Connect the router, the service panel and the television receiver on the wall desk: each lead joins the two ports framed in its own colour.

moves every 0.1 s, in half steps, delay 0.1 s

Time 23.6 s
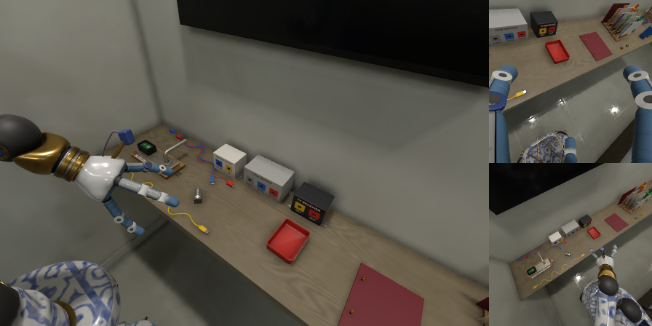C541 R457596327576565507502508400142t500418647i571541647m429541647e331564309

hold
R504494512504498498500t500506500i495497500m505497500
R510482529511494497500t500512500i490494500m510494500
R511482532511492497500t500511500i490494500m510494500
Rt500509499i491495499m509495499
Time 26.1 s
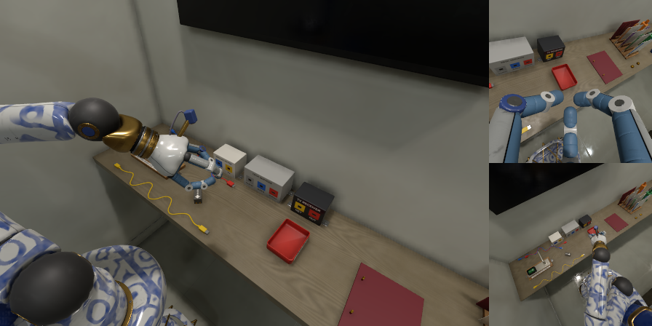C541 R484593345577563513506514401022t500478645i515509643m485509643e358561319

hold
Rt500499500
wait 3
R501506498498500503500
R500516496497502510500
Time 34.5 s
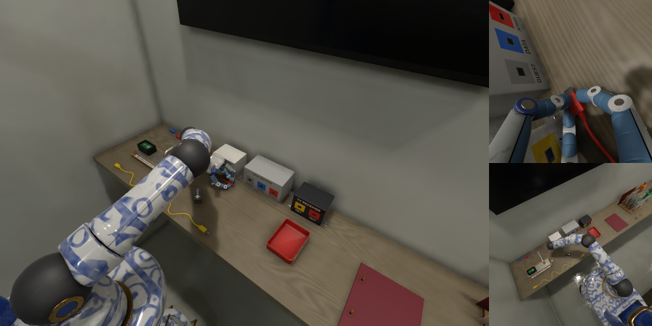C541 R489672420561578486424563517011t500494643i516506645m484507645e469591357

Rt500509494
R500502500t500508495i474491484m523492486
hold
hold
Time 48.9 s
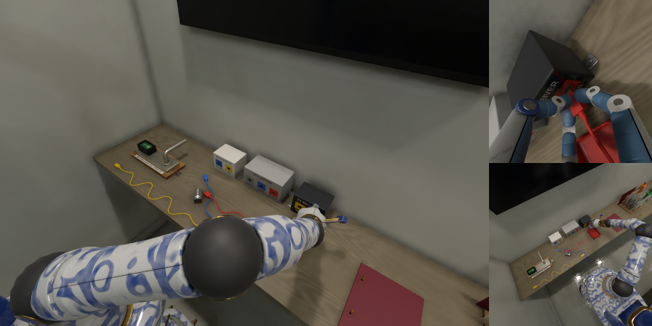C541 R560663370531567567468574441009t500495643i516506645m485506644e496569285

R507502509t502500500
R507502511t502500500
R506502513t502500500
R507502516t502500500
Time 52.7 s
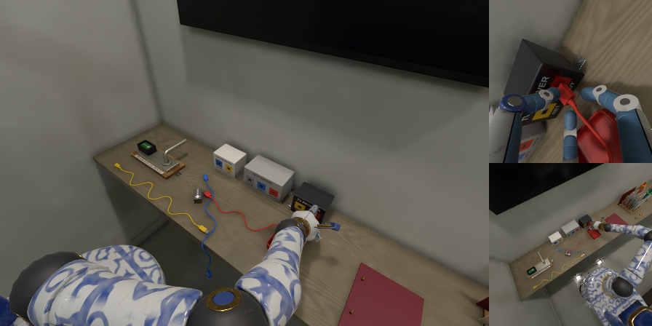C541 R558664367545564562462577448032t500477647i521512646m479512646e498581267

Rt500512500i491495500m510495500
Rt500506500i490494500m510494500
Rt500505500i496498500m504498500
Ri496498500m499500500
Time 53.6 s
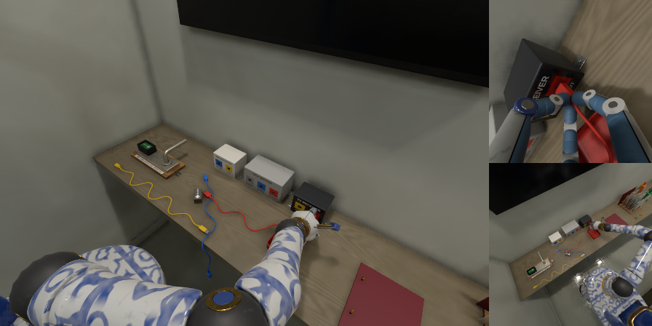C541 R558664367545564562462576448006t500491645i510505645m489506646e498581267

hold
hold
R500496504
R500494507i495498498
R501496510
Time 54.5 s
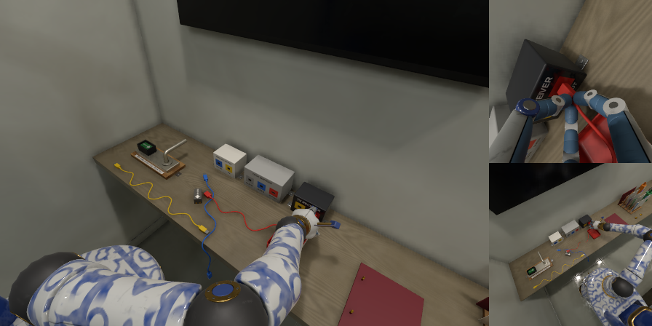C541 R558663368545565562462576448006t500493644i511507646m490508647e498580268

R507508511
R509508512
hold
R509496512
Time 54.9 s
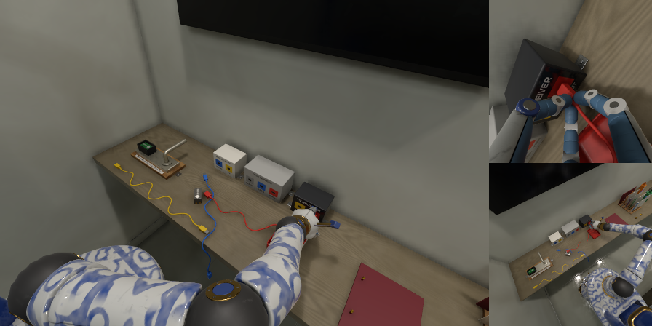C541 R558664368545565562462576448006t500494644i511507646m489508646e498580269

R508488514
hold
Ri493493496
R507502511
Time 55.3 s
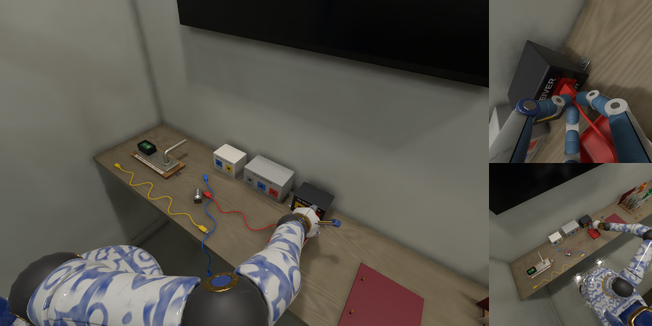C541 R559663368544565561461576447008t500494644i512510647m489510647e497578270

R507506511
R502506504
R498504496
R498502496
hold
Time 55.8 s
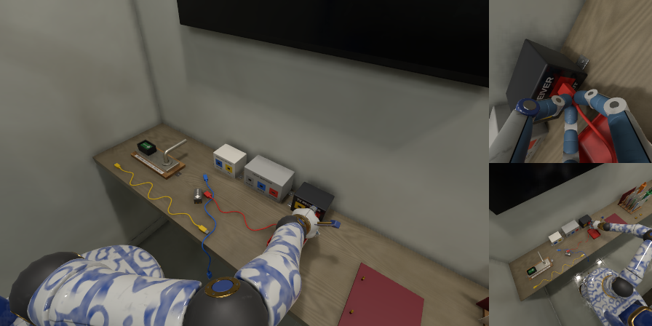C541 R558663368544565562462576447006t500493644i512507646m489506646e498579269

hold
hold
R499500502t500499500i495498497m505498497
R496500502t500493501i501501499m499501499
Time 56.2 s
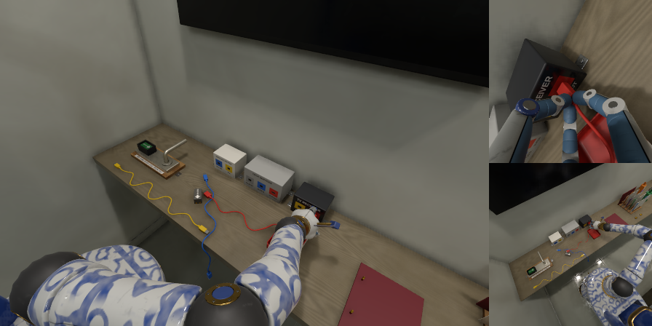C541 R558663368545565562462576448004t500493645i511506646m490505646e498580268

Rt500486502i508505501m492505501
Rt500485502i510507501m488507502
Ri509506501
Ri504503500
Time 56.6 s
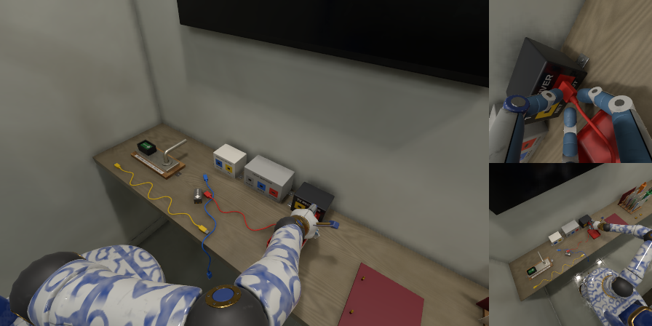C541 R558663368545564562462576448026t500478647i518510646m482510646e498580267

R498498499t500501500i499500500m500501500
R492488493i498499500m502500500
R481474489
R461462488497498501500m501499500
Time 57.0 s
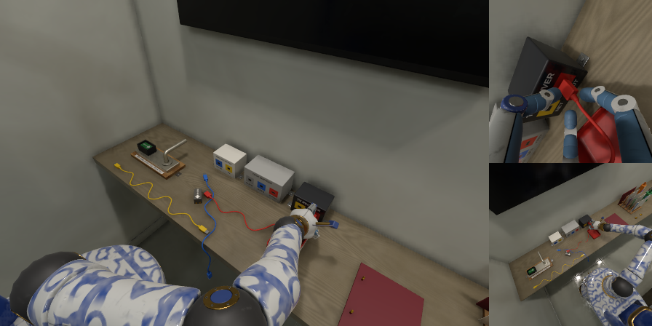C541 R557662367545564562462577448029t500478647i519511647m481512647e497580267

R439456494495492504500
R420458508491482507500
R409466523488472509500
R405476534486466508500
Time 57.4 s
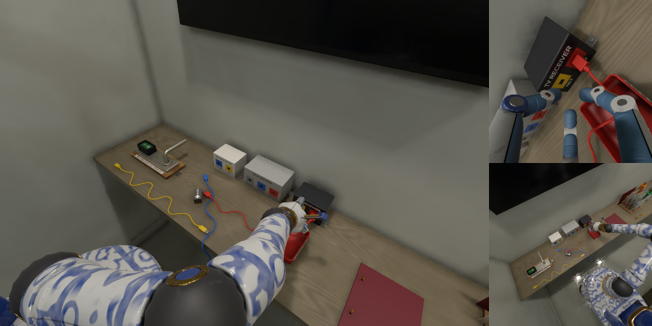C541 R543654367538568563465573442028t500478647i519511647m481511647e491567267

R406480539486466508500
R404484543487466506500
R403488549489466503500
R401494553492466502500
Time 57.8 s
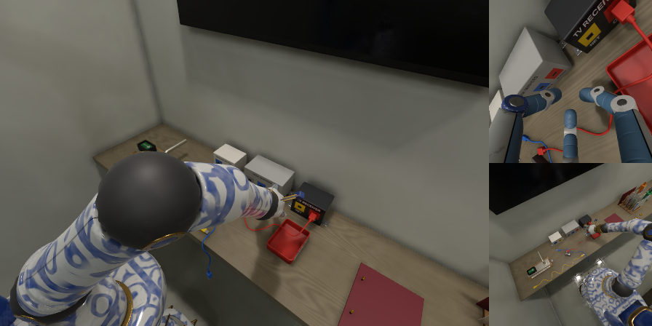C541 R523650375520575563477566428028t500478647i519511647m481511647e478547287

R403498556493468503500
R404502559496470502500
R406504560499468502500
R408506559500468500500
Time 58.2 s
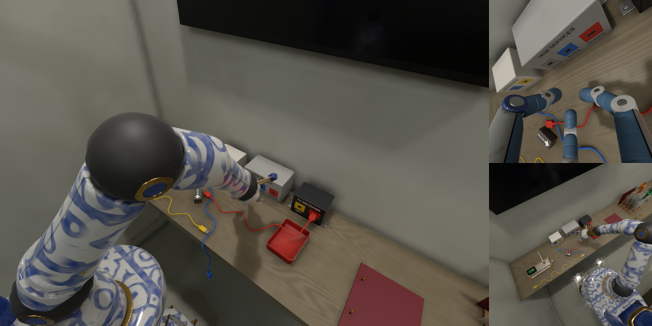C541 R502650386505578563493563423028t500478647i519511647m481511647e472542298

R407508561500468500500
R408512564500468500500
R414514565502468501500
R418516567502468501500
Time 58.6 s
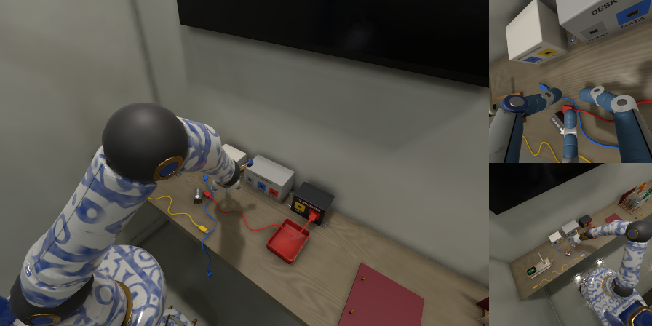C541 R483652399491578562512563423028t500478647i519511647m481511647e472543307

R420520567502468501500
R430524563500476500500
R444524555500486500500
R463524543
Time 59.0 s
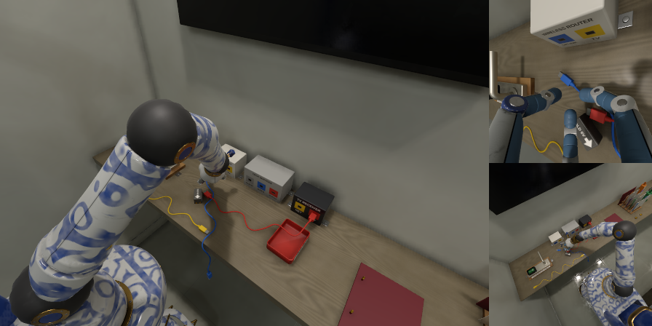C541 R467657413478578559526563427028t500478647i519511647m481511647e472548319

R479520532
R491512518
hold
hold
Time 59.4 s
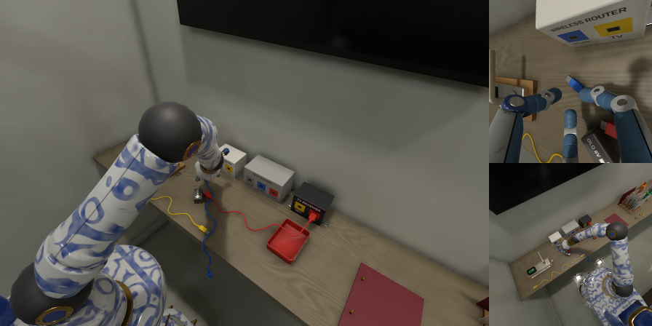C541 R463660418478578559527563427028t500478647i519511647m481511647e472552326

hold
R499516506500498500500
R498532515500496500500
R496544523
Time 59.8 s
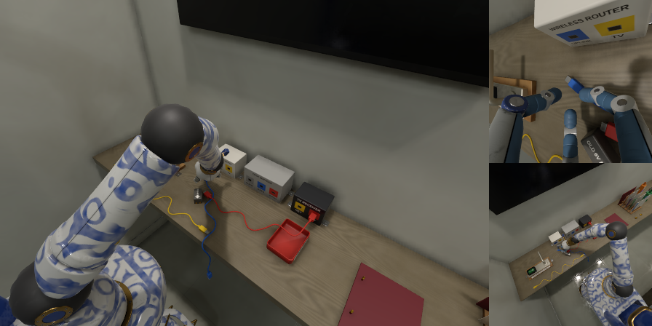C541 R463662419477578559528563428028t500478647i519511647m481511647e473553327

R493546524
R493538519
R493528515
R497516510
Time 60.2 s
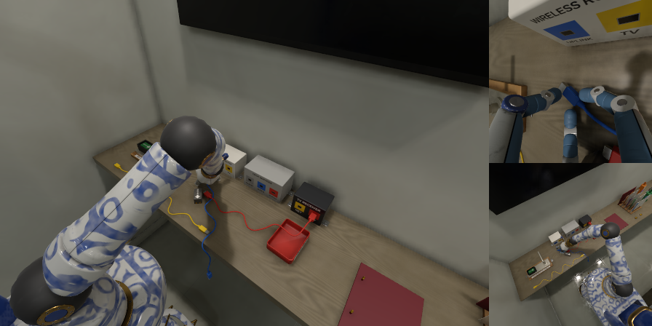C541 R461671424476578559528563428028t500478647i519511647m481511647e477562332

R499510506
hold
R499506502m499502501
Rt500503500i499501501m502501501
Rt500505500i497500501m504500501
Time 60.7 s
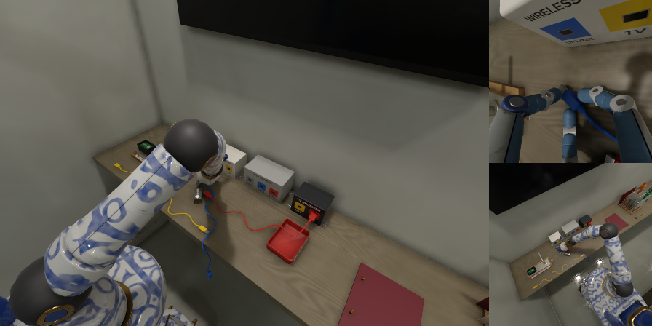C541 R461672425477577559528563428025t500478647i518509646m482508646e478564333

Rt500505500i497500501m504500501
Rt500505500i496500501m504499501
Rt500505500i500502501m500502501
Rt500505500m500502500
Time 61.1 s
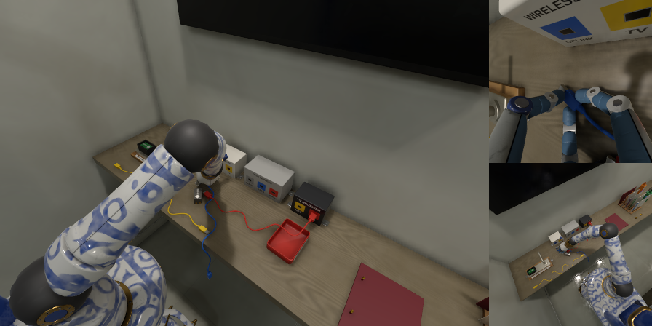C541 R461673425477577559528563428016t500485647i515507646m486506647e478564333

Ri499501500m502501500
Rt500505497i491497496m510497496
Rt500512492i482491490m519491489
Rt500518488i473487482m527487481
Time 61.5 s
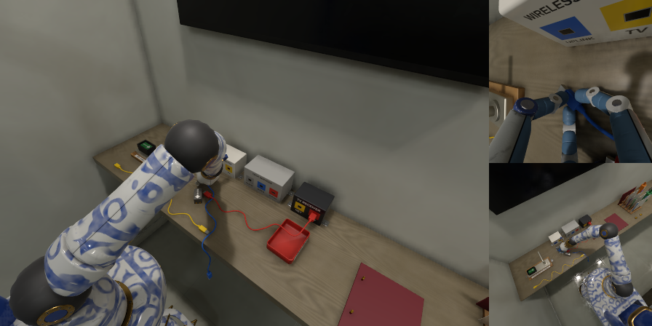C541 R461673425477577559528563428012t500489646i515506646m486506646e478564334

Rt500515490
R503502499500500500500t500512493m526489482
Ri473490482m527489482
Rt500510495
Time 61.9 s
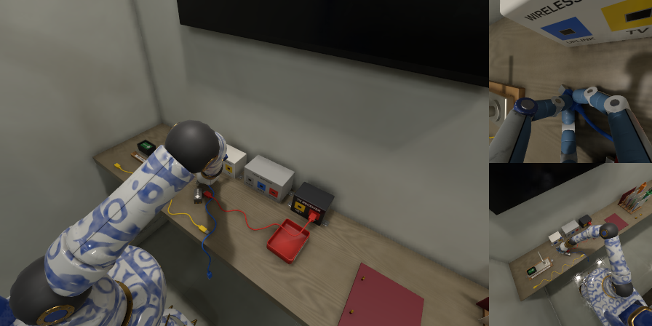C541 R461672425476577559528564428006t500494642i514504645m488503645e478564333

Rt500509495m527490481
hold
hold
R497492501
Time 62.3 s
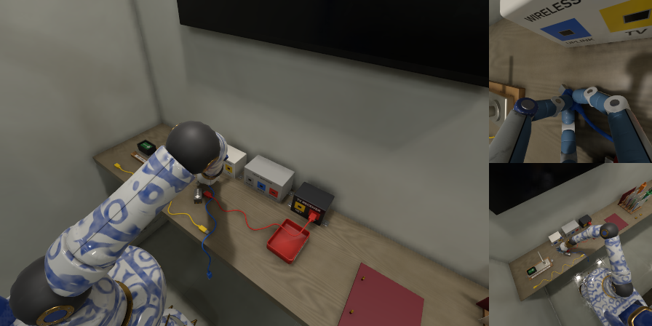C541 R461672425476577559528564428006t500494642i513504645m488503646e479565333

R496478502t500509496i472491482m528491481
R495458504498498499500
R497440505498496499500
R493424508498494499500t500507496i471491480m529491480e445444495
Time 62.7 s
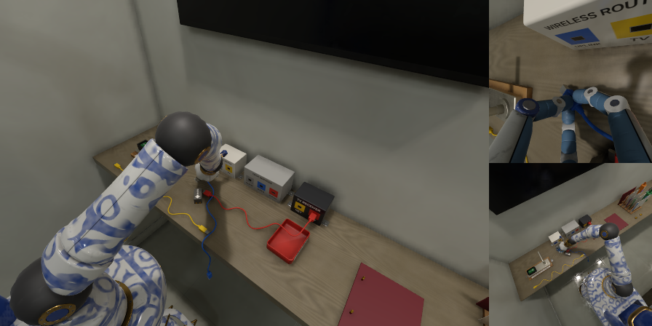C541 R460665426476578558530563428005t500495642i513504645m488504646e472557334

R489414510500494500500e442444491
R487410513500494500500e440448492
R481408519500492500500e441454493
R478410522500490500500t500505497i470491480e449464492
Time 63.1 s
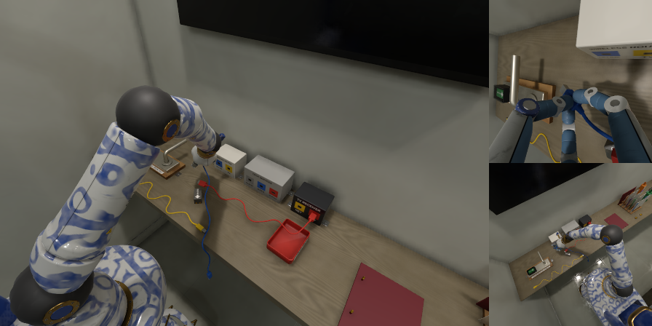C541 R457646428473578557533563430005t500496642i513505645m488504646e460547332

R477412523500490500500e456472495
R473414526500488500500
R469416528500486500500
R468418530502486501500t500504498m530492479
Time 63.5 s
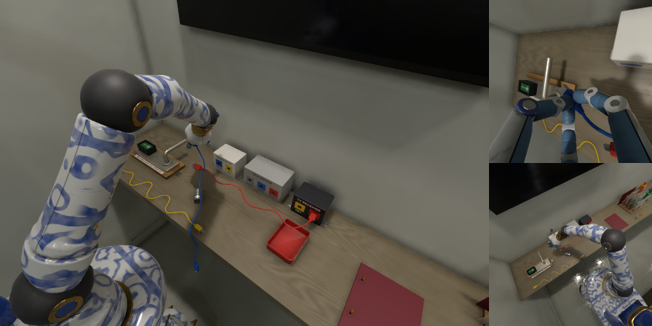C541 R453631433470578555538563432005t500495642i513505645m488504646e453542331

R467422532502486501500
R471430529502486501500
R473440526502486501500t500503499i470492479
R480456518501490503500
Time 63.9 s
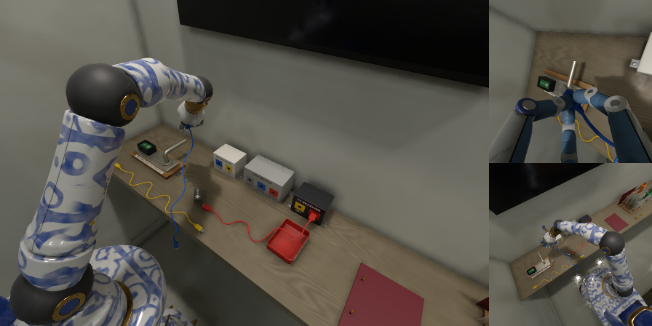C541 R446615438464577552544564437005t500495642i513505645m488504646e448541332

R485468514501492503500
R493484508t500503499
hold
Rt500502499
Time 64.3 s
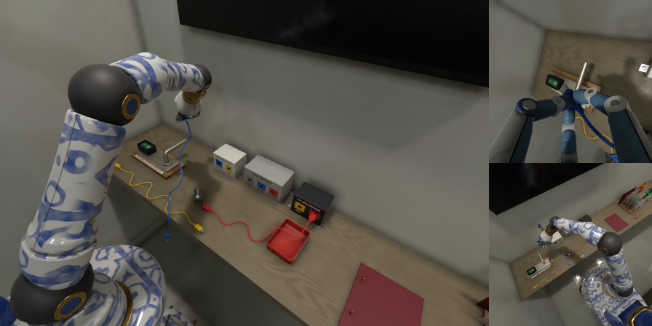C541 R443609441461577551547564439005t500495643i513505645m488504646e447542333

Rm531492478
hold
Rt500502500i469492479
Rt500501500m531493478
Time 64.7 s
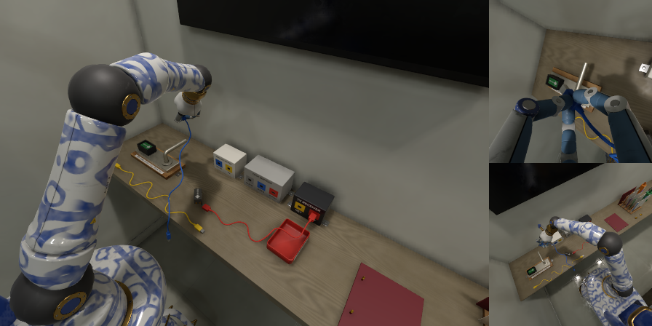C541 R443609441460577551546564439006t500495643i513505645m488504646e447542333

R500498500
hold
hold
hold
